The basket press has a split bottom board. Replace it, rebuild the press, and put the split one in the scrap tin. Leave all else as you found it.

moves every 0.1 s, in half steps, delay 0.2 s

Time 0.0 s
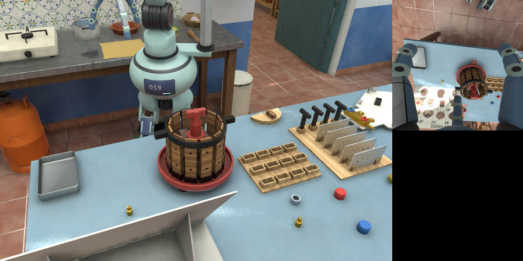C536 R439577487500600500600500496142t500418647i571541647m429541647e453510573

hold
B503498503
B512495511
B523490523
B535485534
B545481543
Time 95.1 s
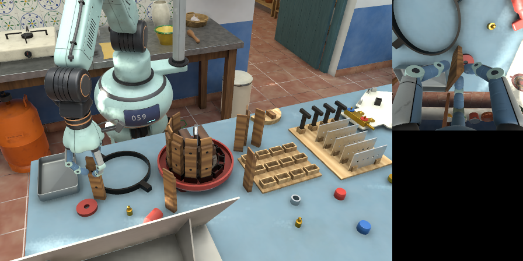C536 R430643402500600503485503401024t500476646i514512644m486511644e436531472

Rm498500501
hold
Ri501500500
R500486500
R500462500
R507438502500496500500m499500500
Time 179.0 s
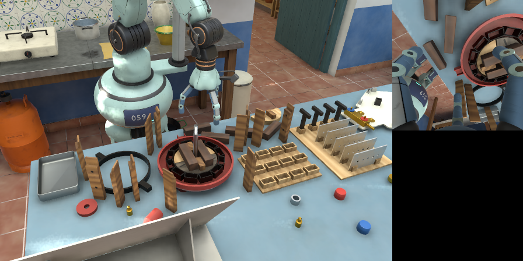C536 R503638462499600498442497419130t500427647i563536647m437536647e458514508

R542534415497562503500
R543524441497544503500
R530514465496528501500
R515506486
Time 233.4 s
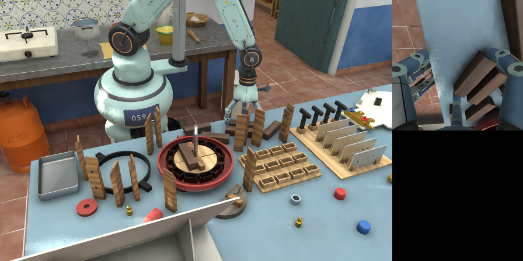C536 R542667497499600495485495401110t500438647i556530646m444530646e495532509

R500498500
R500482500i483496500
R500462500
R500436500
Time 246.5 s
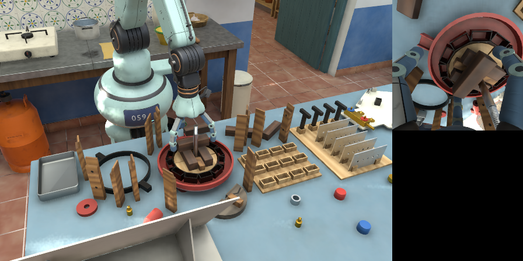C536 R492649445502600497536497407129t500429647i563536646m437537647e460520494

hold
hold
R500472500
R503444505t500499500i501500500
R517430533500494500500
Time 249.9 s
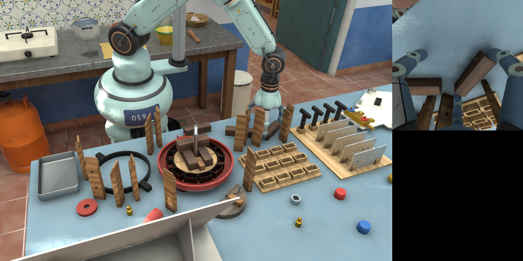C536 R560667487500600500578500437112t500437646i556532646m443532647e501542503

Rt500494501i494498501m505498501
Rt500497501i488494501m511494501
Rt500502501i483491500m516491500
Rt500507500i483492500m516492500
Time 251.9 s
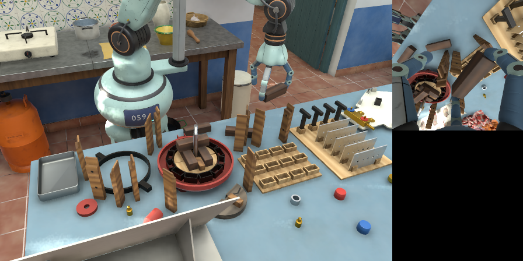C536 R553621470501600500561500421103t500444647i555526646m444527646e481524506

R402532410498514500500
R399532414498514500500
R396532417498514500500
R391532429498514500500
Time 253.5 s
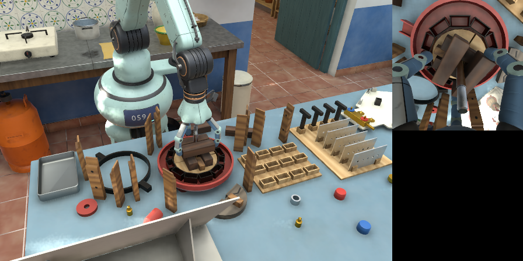C536 R497645434500600500536500407103t500444647i555526646m444526646e462524488

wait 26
R502508501498502499500
R503514503496502499500
R500516502498500499500
R500516502
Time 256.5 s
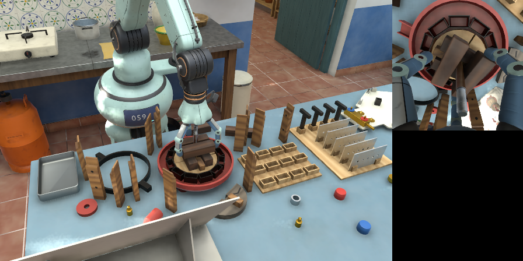C536 R497646434501600499536499407103t500444647i555526646m444526646e462524488

R500510500
hold
R500500500m516497501
hold
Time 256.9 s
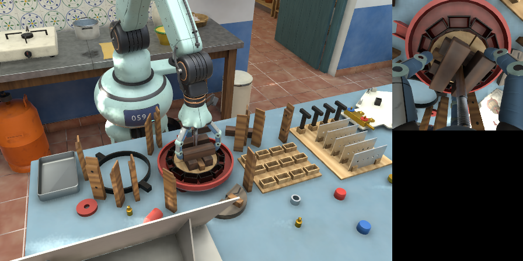C536 R497649434501600499536498407103t500444647i555526646m444526646e463525487

hold
Rt500499501i486495501m514495501
Rt500495500i492499501m509499501
Rt500489500i502505501m499504501
Rt500486499i508509500m493508500
Rt500489499i509509500m493508500
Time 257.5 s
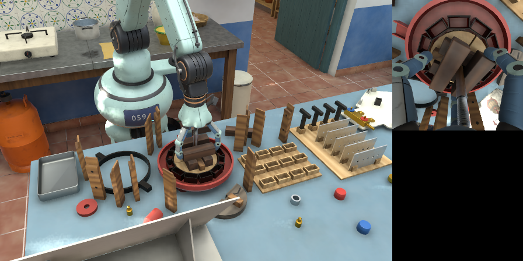C536 R497649434501600498536498407104t500442648i555525647m444526647e463525487

Ri507508499m495508499
Ri502504499m499504499
Ri499502500m500502500
hold
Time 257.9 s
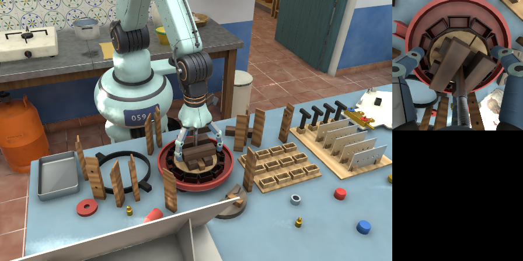C536 R497649434501600499536498407127t500429647i563534647m437534647e463525487

hold
hold
hold
R500476500
R500454506t500499500i501500500
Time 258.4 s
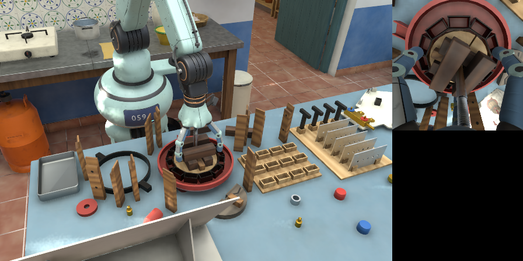C536 R497649434501600499536498407128t500428647i562536647m437536647e463525487

R498446533
R498456565
R499480591
R497506610502500501500
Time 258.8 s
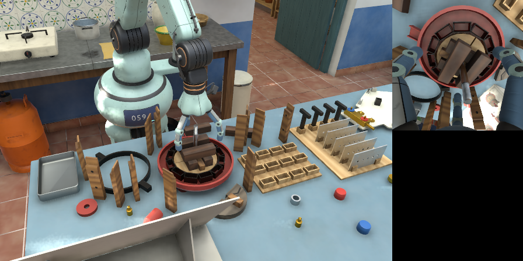C536 R497640439502600498536498407129t500427647i563536647m437536647e460521493

R497520616
R497526616
R497530618
R496534613502500501500
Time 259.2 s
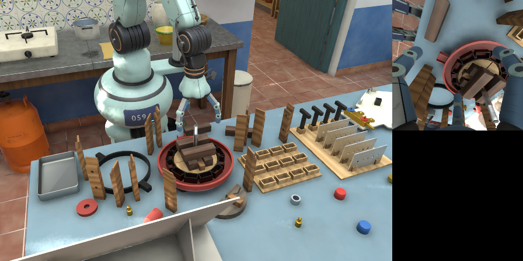C536 R497640460501600498536498407130t500427647i563536647m437536647e456514505

R498550598
R499564575
R499562544
R499550519504498499500
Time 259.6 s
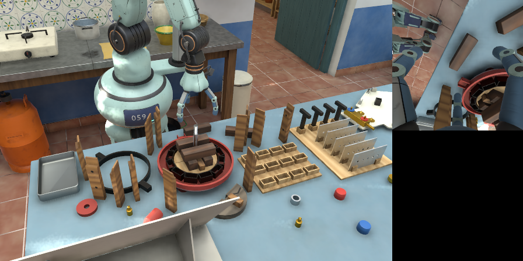C536 R496651486500600498536499407130t500427647i563536647m437536647e457513511

R500528506
hold
hold
hold
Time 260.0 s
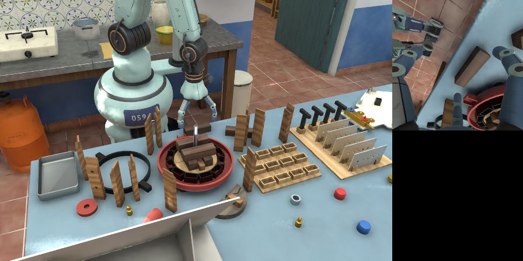C536 R496659490500600500537500407130t500427647i563536647m437536647e465516506

R500518500
R500534500t500507500i495497500m505497500
R500538500t500513500i490494500m510494500
R500534500i490494500m510494500
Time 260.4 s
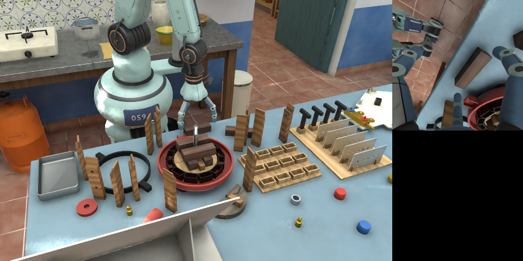C536 R495662490500600500537500407130t500427647i563536647m437536647e466517505

R498520500t500508500i490495500m509495500
R498506500t500504500i501501500m499501500
Rt500503500
Rt500494501i495498501m505498501
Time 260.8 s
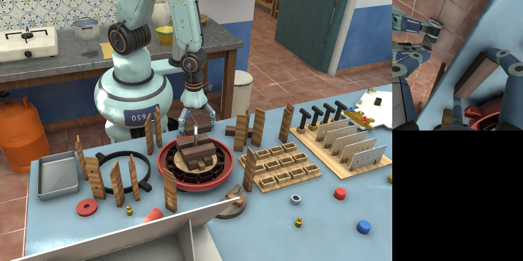C536 R495667490500600500537500407110t500440647i557531646m444531646e472521501

Rt500497501i488495501m511495501
Rt500502501i483492501m516491501
Rt500506500i483492500m516492500
hold
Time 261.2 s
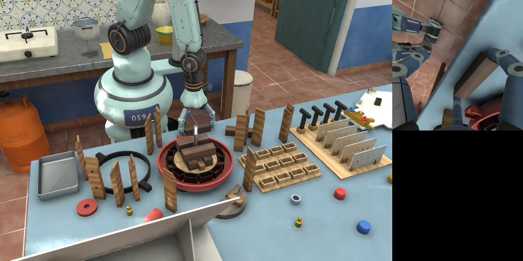C536 R495667490500600500537500407111t500437648i556530647m444530647e472521501

hold
R502498500t500501500
R502480500500502500500
R500458500500506500500
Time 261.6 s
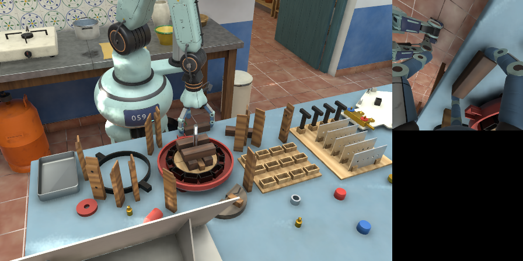C536 R495667490500600500537500407104t500443648i555526647m445526647e472521501

R499432502500516500500
R499410502500526500500
R500388500500534500500
R500374498500540502500
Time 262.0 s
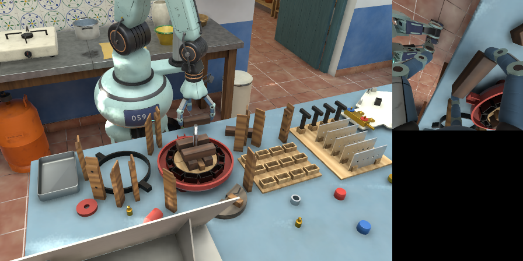C536 R495656490500600500528500404103t500443648i555526647m445526647e464516506

R493370496500544502500
R481376490500546500500
R451402471502550500500
R422438448502552501500
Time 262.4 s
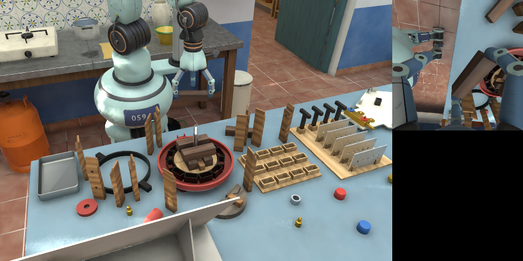C536 R494629489500600499498499400103t500443648i555526646m445526647e443508522

R416474421500552502500
R425500402499548502500
R451514382499546504500
R479516371499546504500
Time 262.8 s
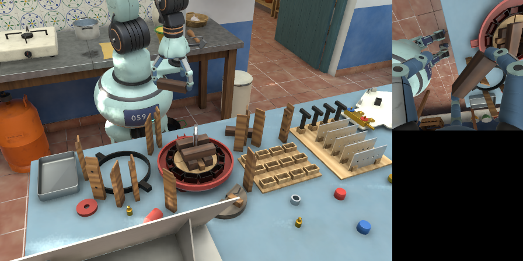C536 R479618477501600500461501408103t500443648i555526646m445526647e432507533

R512518369499546502500
R538518377498548500500
R571518397498546500500
R591522419498546500500
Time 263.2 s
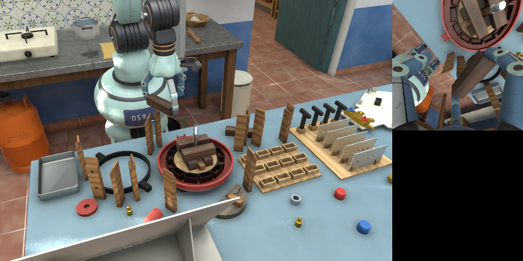C536 R476620453501600501436501423103t500443648i555526646m445526647e443509517

R588548442498546500500
R567572462498544500500
R539572482498532500500
R517556496498516499500
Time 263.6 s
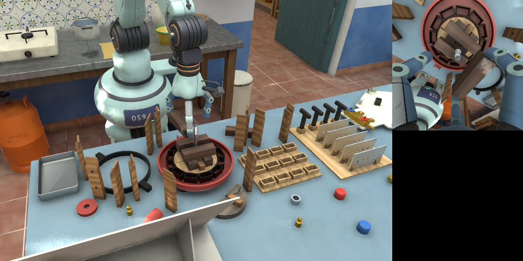C536 R494628435500600501411500454103t500443648i555526646m445526647e455517498

R506532500498506499500
hold
hold
hold
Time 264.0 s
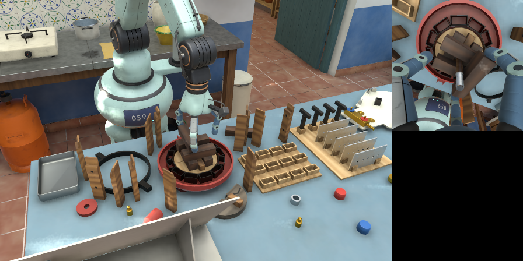C536 R498638433500600500407500464103t500443648i555526646m445526647e461522491

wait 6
R504506501497500505500
R506514500496500507500
R504518501
R500516500
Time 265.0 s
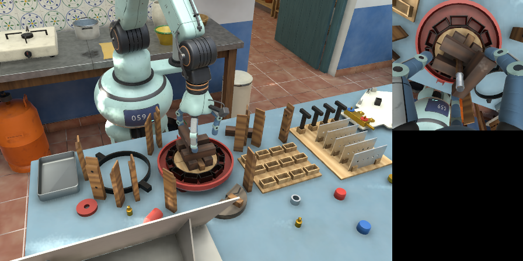C536 R498638433500600500407499464103t500443648i555526646m445526647e462522491

R498510500
hold
hold
hold
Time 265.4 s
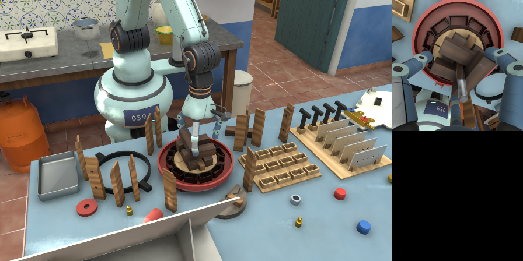C536 R499642433497600498407496464103t500443648i555526646m445526647e463523490

Ri486496500m515495500
Rt500496500i491498501m509498501
Rt500490500i501504501m499504501
Rt500486499i507508500m493508500
Rt500488499i508509500m492509500
Ri506509499m494510499
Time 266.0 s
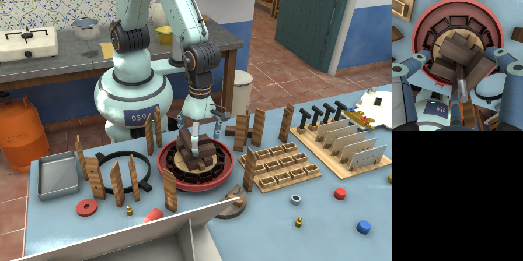C536 R499642433497600498407496464110t500437648i557527647m443527647e463523490

Ri502504500m498505500
Rm500502500
hold
hold
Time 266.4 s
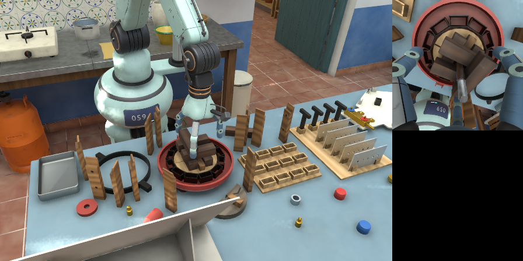C536 R499642433497600498407496464129t500428647i563536647m437536647e463523490

hold
hold
R500474500
R506452507500496500500t500499500i501500500
R526454539500478500500
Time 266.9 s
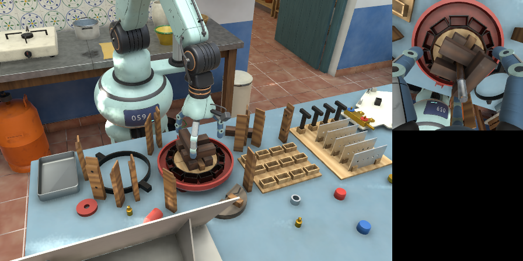C536 R499641433497600498407496464129t500428647i563536647m437536647e463523490

R552464573502460501500
R567472592502450501500
R573476601504444499500
R574476603504442499500
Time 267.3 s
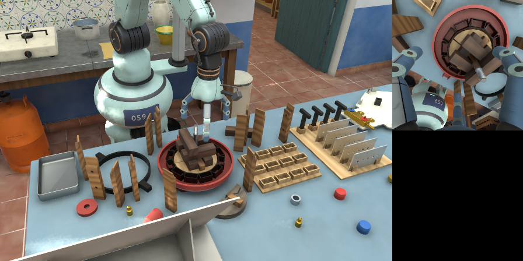C536 R506632444497600498416496446130t500427647i564536647m437536647e462519497

R574476603504444499500
R576476602503444497500
R576480602503442497500
R571496597503444497500
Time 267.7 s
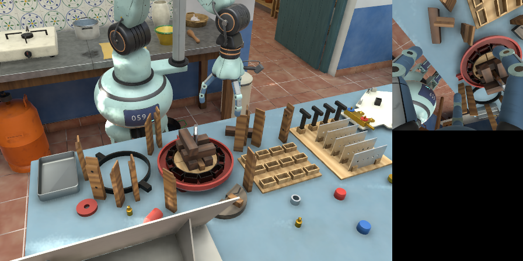C536 R521627463498600498442497419130t500427647i564536647m437536647e463516506

R564522587504452499500
R541568554504470499500
R515610519
R502624501501498498500
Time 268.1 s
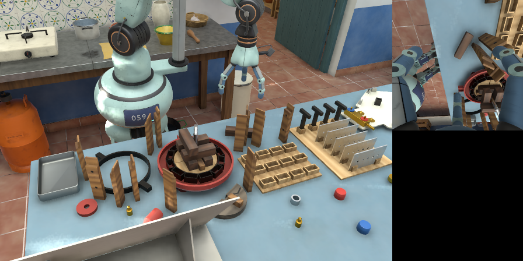C536 R537628486499600499482499402130t500427647i564536647m437536647e469516512

R500618498501498498500
R498592499
R498562500
R500530500
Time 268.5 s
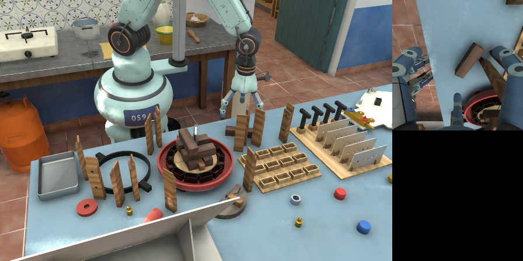C536 R538651487500600500485500401130t500427647i564536647m437536647e482524506

R500510500
hold
hold
R500516500
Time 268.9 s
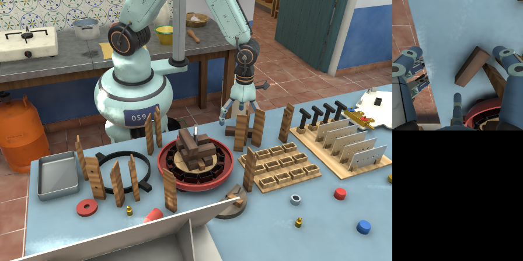C536 R538659487500600500485500401130t500427647i564536647m437536647e487528504

R500534500t500507500i495498500m505498500
R500540500t500513500i490495500m510495500
R500534500i490495500m510495500
R500520500t500508500i490495500m509494500
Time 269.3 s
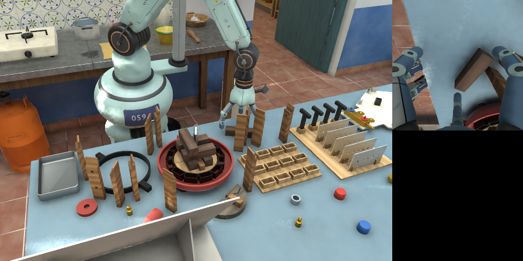C536 R538664487500600500485500401125t500430647i561535647m439535647e489530503

Rt500504500i502501500m499501500
Rt500503500i502502500
Rt500494501i495498501m504499501
Rt500497501i489495501m510495501
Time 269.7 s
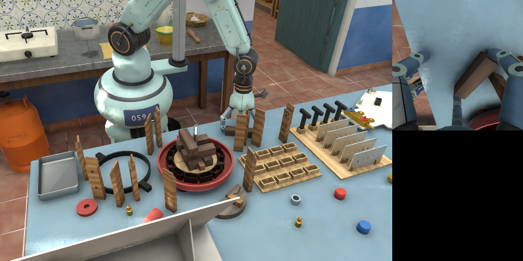C536 R538668487500600500485500401111t500441647i558532647m444532647e491533502

Rt500502501i484491501m515491501
Rt500507500i484492500m516491500
Rm516493500
hold
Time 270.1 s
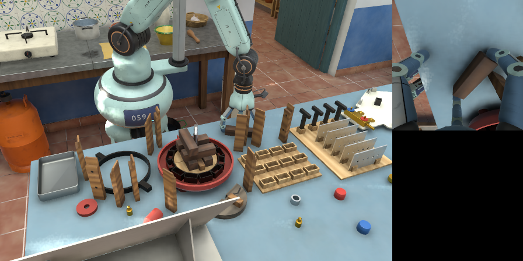C536 R538668487500600500485500401108t500439648i556529647m445529647e491533502

R500496500
R500480500
R500460500
R500434500
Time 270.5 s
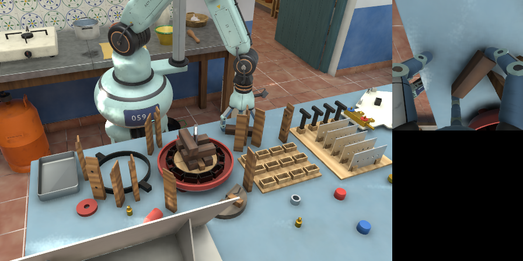C536 R538667487500600500485500401103t500444647i556526647m445526647e491532502

R500412500
R500392500
R498380500500502502500
R500372500
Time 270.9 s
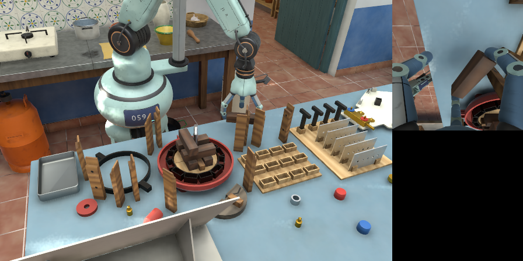C536 R538651487500600500485500401103t500444647i555526647m445526647e483525506

R497378497500504502500
R482402470500520500500
R465434437500540500500
R452470409500554502500
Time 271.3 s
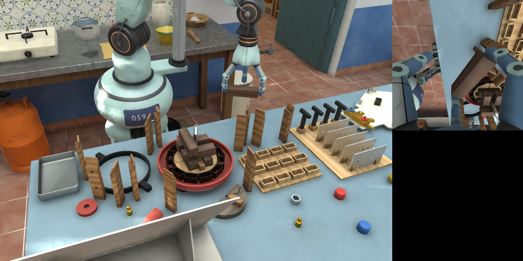C536 R537627487500600500483500401103t500444647i555526647m445526647e469516512

R444502395500562502500
R443516391500566502500
R440516387498568500500
R438518388498566500500
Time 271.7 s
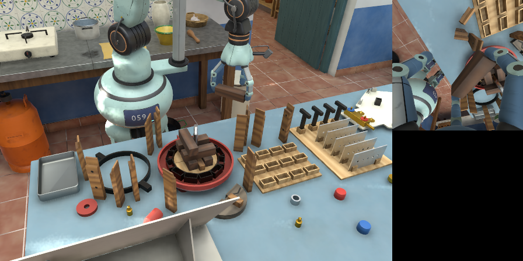C536 R528619469500600500448501414103t500444647i556526647m445526647e463514509

R442522393498564500500
R456550418499550502500
R472576447499532502500
R485576473498516500500
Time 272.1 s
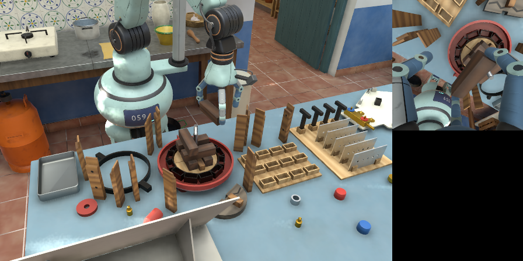C536 R513624443501600501411501454103t500444647i556526647m445526647e462518500

R491554490
R494530500498500500500
hold
hold
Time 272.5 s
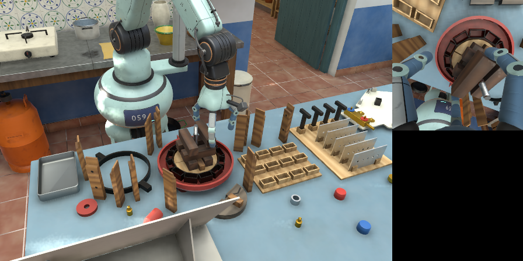C536 R510638438500600501407500464103t500444647i555526647m445526647e466523492

R500500500
hold
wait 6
R500508500499500502500
R500516500497500505500
